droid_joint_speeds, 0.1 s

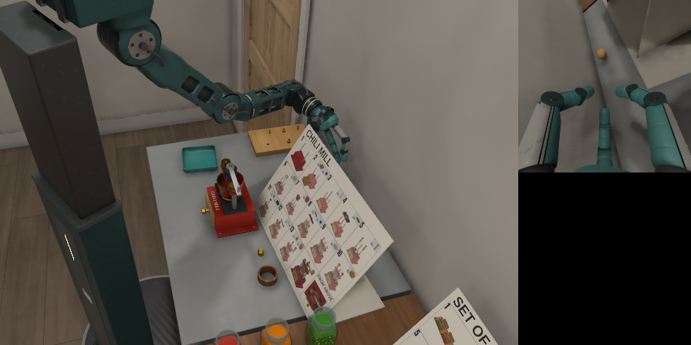R joints 5 35 48 -84 -84 -97, 541 -251 108, -13 -69 -71, -18 72 -67, 39, tips 0 -27 153, 24 14 153, -24 14 153. Torso joints 735. Base. Camera -379 -867 1025, 52 53 -67, 73 -68 3

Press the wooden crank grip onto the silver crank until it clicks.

[0.26, -0.15, 0.15, -0.01, 0.28, 0.01, 0.74, 0.000, 0.000, 0.000, 0.000, 0.000, 0.000, 0.000, 0.000, 0.000, 0.000, 0.000, 0.000, 0.00]
